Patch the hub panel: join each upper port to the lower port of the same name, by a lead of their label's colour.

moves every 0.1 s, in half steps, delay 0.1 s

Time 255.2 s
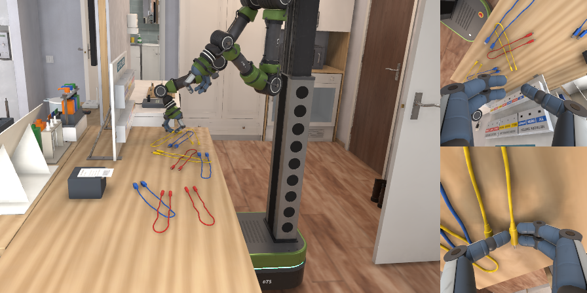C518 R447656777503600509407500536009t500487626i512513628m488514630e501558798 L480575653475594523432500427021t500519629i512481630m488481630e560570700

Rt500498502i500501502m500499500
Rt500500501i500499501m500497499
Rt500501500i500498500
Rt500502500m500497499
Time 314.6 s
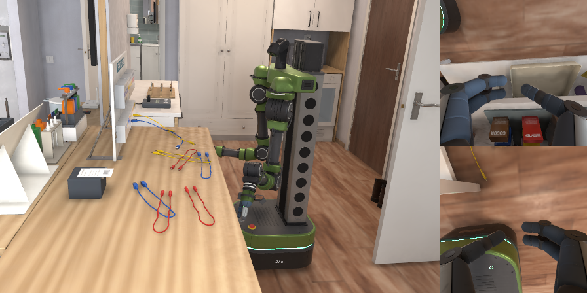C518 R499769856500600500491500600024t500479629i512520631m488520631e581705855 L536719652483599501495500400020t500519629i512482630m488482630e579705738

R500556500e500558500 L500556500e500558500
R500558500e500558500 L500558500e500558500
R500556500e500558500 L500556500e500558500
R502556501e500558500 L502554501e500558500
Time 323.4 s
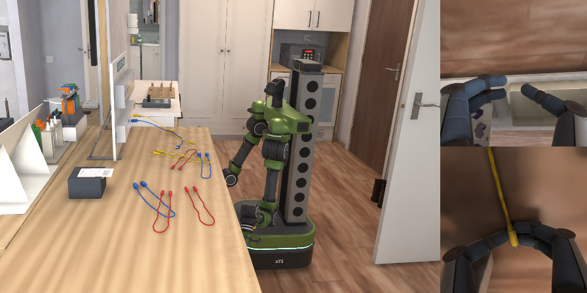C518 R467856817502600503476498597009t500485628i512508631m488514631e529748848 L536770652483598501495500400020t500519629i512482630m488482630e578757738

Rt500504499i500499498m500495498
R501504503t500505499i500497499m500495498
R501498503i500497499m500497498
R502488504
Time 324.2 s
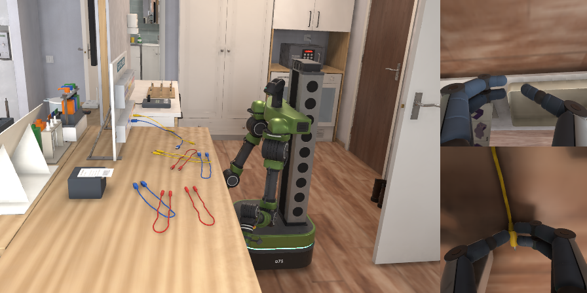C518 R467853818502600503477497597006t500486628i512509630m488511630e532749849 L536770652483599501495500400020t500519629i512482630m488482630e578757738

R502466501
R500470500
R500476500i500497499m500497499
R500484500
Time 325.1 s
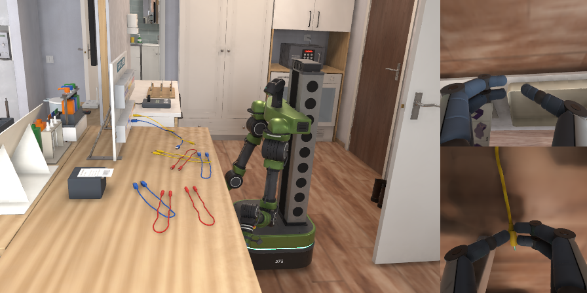C518 R467846818502600503477497597006t500486629i512509631m488511631e537752850 L536770652483599501495500400020t500519629i512482630m488482630e578757738

R505482532t500506497i500495497m500496498
R514474555
R526468568m500495498
R541464578t500506497
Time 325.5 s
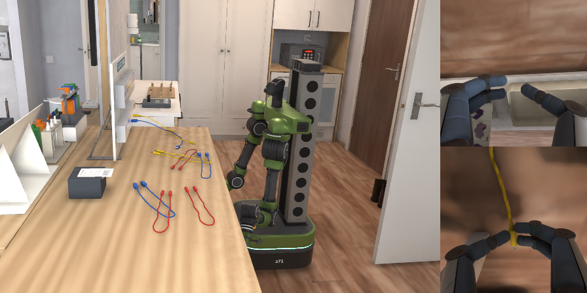C518 R469842824502600503477497597006t500487629i512509630m488511631e542753853 L536770652483598501495500400020t500519629i512482630m488482630e578757738

R553460579i500494497m500495497
R562456576500498500500t500507496m500494497
R567452569t500508495i500493496
R571446562498498499500m500493497
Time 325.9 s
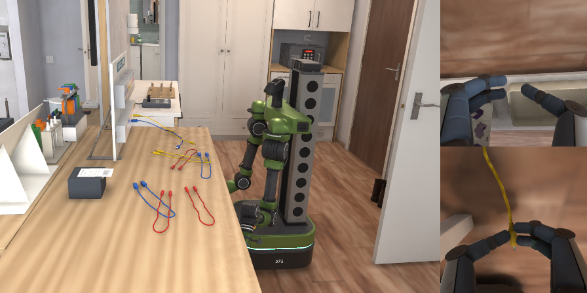C518 R476837835501600503476498597005t500487628i512508630m488510631e552756856 L536770652483598501495500400020t500519629i512482630m488482630e578757738

R572442558
R573440556498500499500
R573438553
R572436551499500497500
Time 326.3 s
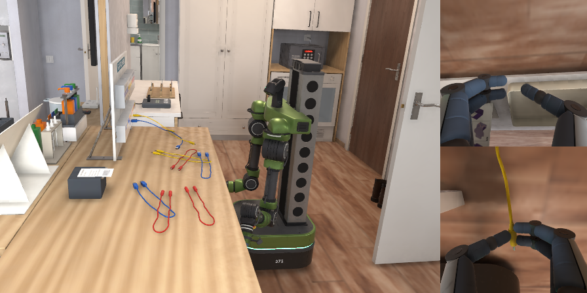C518 R488828845502600502476499597005t500488628i512508630m488510631e566758858 L536770652483598501495500400020t500519629i512482630m488482630e578757738

R571436548
R565442543499500497500
R555450537
R537466525
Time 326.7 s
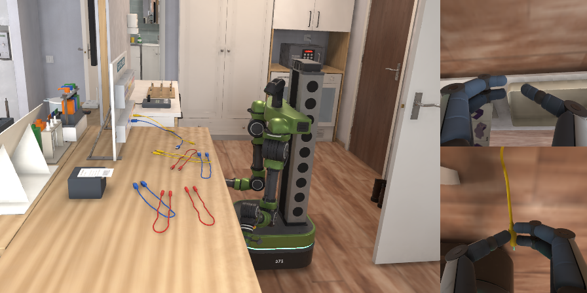C518 R499818852502600501476500597005t500488628i512508630m488510631e577757857 L536770652483598501495500400020t500519629i512482630m488482630e578757738

hold
Rt500505497i500494497m500496497
R503498502500500500500t500505498
hold
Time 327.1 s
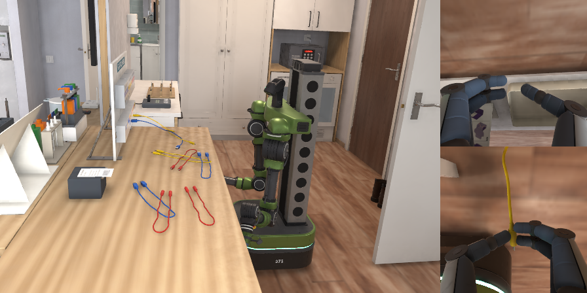C518 R502815854503600501476500597005t500487628i512509630m488510630e581757856 L536770652483599501495500400020t500519629i512482630m488482630e578757738

hold
hold
R500496500 L500496500
R500490500e500492500 L500490500e500492500
R500482500e500484500 L500482500e500484500
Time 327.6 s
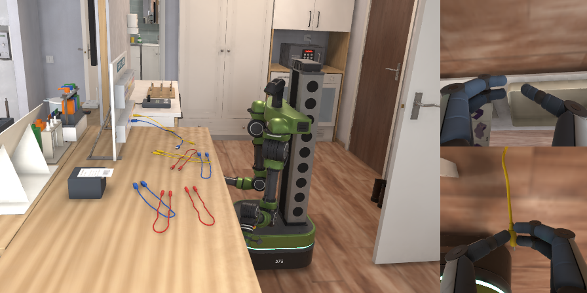C518 R502815855503600501476500597005t500487628i512508631m488510630e581757856 L536770652483599501495500400020t500519629i512482630m488482630e578757738

R500474500e500472500 L502472501e500472500
R500464500e500464500 L502464501e502464501
R500456500e500456500 L502456501e502456501
R500448500e500450500 L502448501e500450500
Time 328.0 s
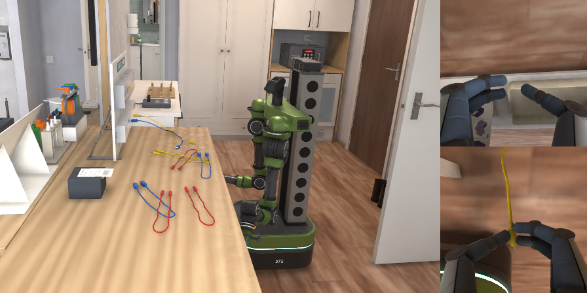C518 R502811854503600501476500597005t500487628i512508631m488510630e581753856 L536766652483599501495500400020t500519629i512482630m488482630e578753737

R500440500e500446500 L500440500e499446497
R500432500e500444500 L500432500e497444493
R500434500e500444500 L500432500e497444493
R500440500e500444500 L502438501e499444497
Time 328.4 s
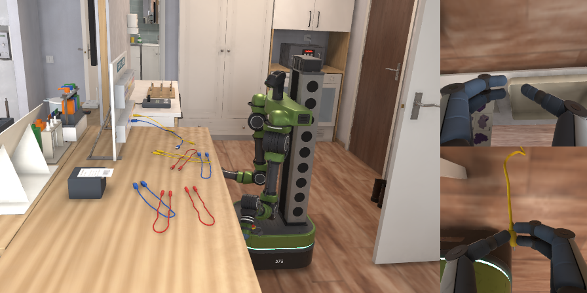C518 R502801854503600501476500597005t500487628i512508631m488510630e581743856 L536756652483598501495500400020t500519629i512482630m488482630e578743737

R502442501e500444500 L502440501e500444500
R502442501e500444500 L502442501e500444500
R502444501e500444500 L502444501e500444500
R500444500e500444500 L500444500e500444500
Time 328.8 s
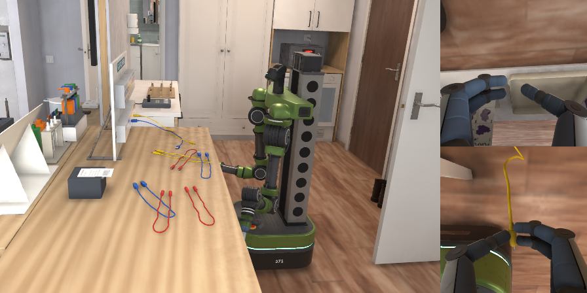C518 R502791854503600501476500597005t500487628i512508631m488510630e581734856 L536746652483599501495500400020t500519629i512482630m488482630e578734737

R500444500e500444500 L500442500e500444500
R500444500e500444500 L500444500e500444500
R500442500e500444500 L502442501e500444500
R500444500e500444500 L502444501e500444500
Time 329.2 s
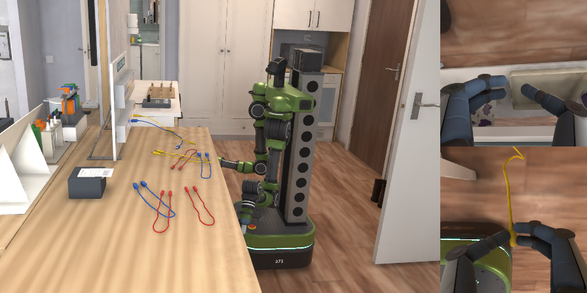C518 R502784854503600501476500597005t500487628i512508631m488510630e581728856 L536739652483599501495500400020t500519629i512482630m488482630e578727737

R500444500e500444500 L502444501e500444500
R502446501e500444500 L502444501e502444501
R502442501t500506497m500496499e500444500 L502442501e500444500
R502442501e500444500 L502442501e500444500
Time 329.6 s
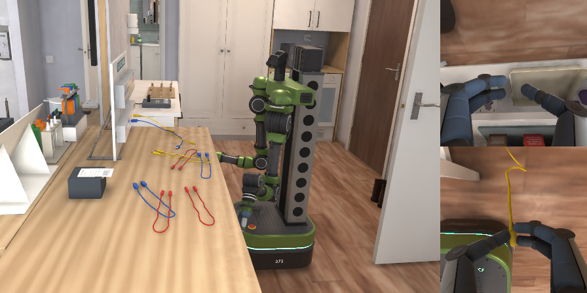C518 R502775854503600501476500597005t500487628i512508631m488510630e581719856 L536730652483599501495500400020t500519629i512482630m488482630e578719737

R500442500e500444500 L500442500e500444500
R500444500e500444500 L500442500e500444500
R500446500e500444500 L500444500e500444500
R502446501e500444500 L502444501e500444500
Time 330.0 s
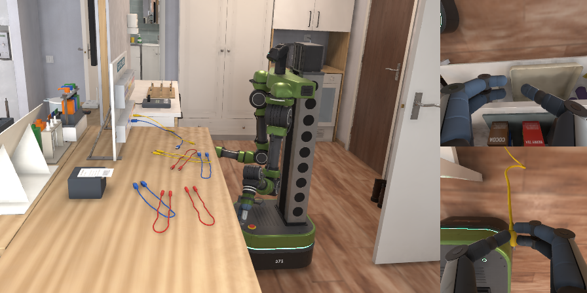C518 R502766854503600501476500597005t500487628i512508631m488510631e581710856 L536721652483599501495500400020t500519629i512482630m488482630e578710737

R502446501e500444500 L502444501e502444501
R502442501e500444500 L502442501e500444500
R500442500e500444500 L502442501e500444500
R500444500e500444500 L502444501e500444500
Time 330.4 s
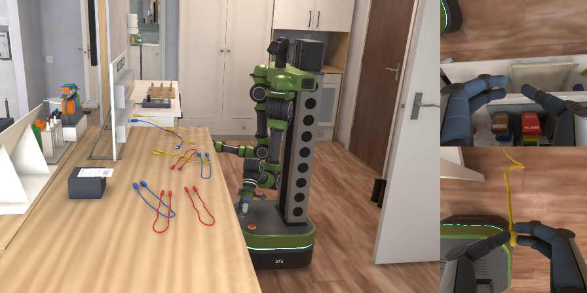C518 R502757854503600501476500597005t500487628i512508631m488510631e581701856 L536712652483599501495500400020t500519629i512482630m488482630e578701737

R500442500e500444500 L502442501e500444500
R502444501e500444500 L502444501e500444500
R502442501e500444500 L502442501e500444500
R502442501e500444500 L500440500e498444499
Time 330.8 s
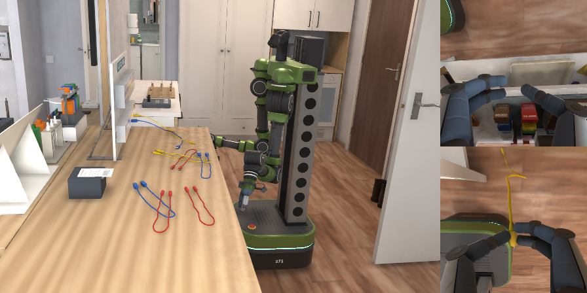C518 R502748854503600501476500597005t500487628i512508631m488510631e581692856 L536703652483599501495500400020t500519629i512482630m488482630e578692737

R502444501e500444500 L500444500e500444500
R500442500e500444500 L500442500e500444500
R500444500e500444500 L502444501e500444500
R500444500e500444500 L502444501e500444500
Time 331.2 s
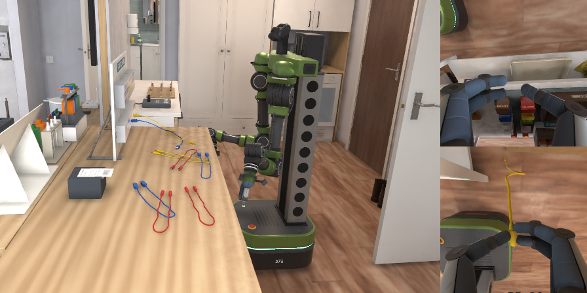C518 R502738854503600501476500597005t500487628i512508631m488510631e581681856 L536693652483599501495500400020t500519629i512482630m488482630e578681737

R502446501e500444500 L502444501e500444500
R502444501e500444500 L502442501e500444500
R502442501e500444500 L502440501e500444500
R502444501e500444500 L502442501e500444500
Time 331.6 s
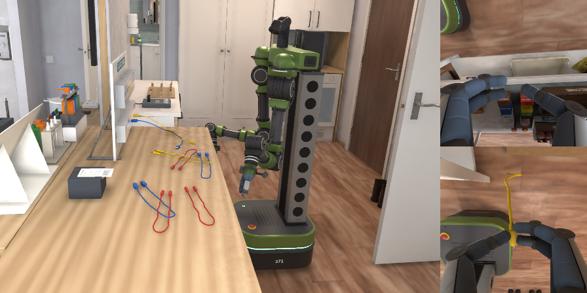C518 R502731854503600501476500597005t500487628i512508631m488510631e581674856 L536686652483599501495500400020t500519629i512482630m488482630e578674737

R502444501e500444500 L502442501e500444500
R502446501e500444500 L502446501e502444501
R502450501e500444500 L502450501e502444504
R500456500e500446500 L502458501e503446507
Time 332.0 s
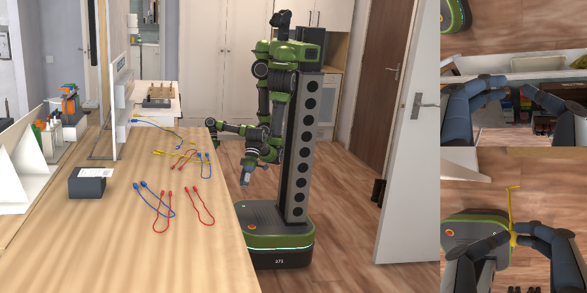C518 R502722854503600501476500597005t500487628i512509631m488510631e581665856 L536677652483599501495500400020t500519629i512482630m488482630e578665737

R500466500e500456500 L502466501e502456504
R500474500e500470500 L502474501e501470503
R502484501e500484500 L502482501e500484500
hold
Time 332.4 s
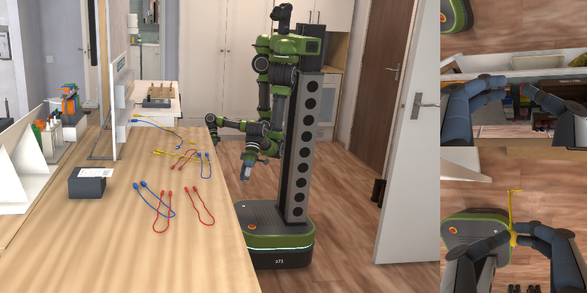C518 R502716854503600501476500597005t500487628i512509631m488510631e581658856 L536671652483599501495500400020t500519629i512482630m488482630e578658738

hold
hold
hold
hold
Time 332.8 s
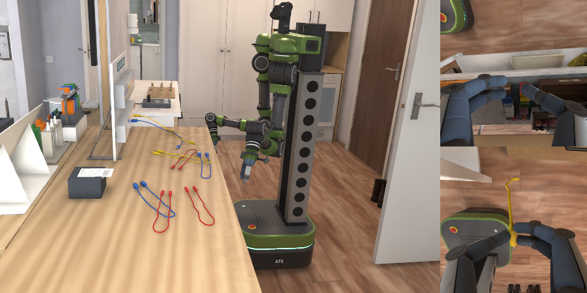C518 R502715854503600501476500597005t500487628i512509631m488510631e581657856 L536670652483599501495500400020t500519629i512482630m488482630e578657738

hold
hold
hold
R500492500e500494500 L502492501e500494500
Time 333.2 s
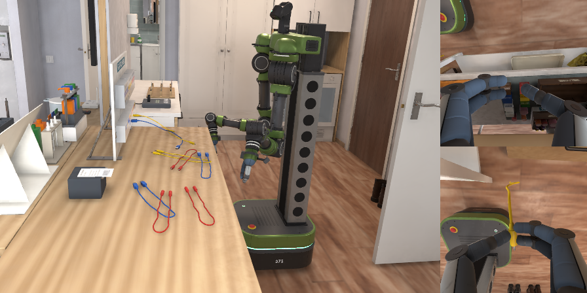C518 R502715854503600501476500597005t500487628i512509631m488510631e581657856 L536670652483599501495500400020t500519629i512482630m488482630e578657738

R500482500e500484500 L502482501e500484500
R502472501e500472500 L502472501e500472500
R502460501e500460500 L502460501e500460500
R502450501e500452500 L502450501e500452500
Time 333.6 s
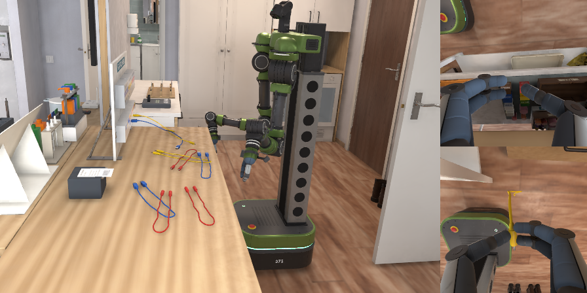C518 R502713854503600501476500597005t500487628i512509631m488510631e581655856 L536668652483599501495500400020t500519629i512482630m488482630e578655737

R502438501e500446500 L502438501e498446496
R502432501e500444500 L502430501e497444493
R502434501e500444500 L502434501e498444496
R502440501e500444500 L502438501e499444497
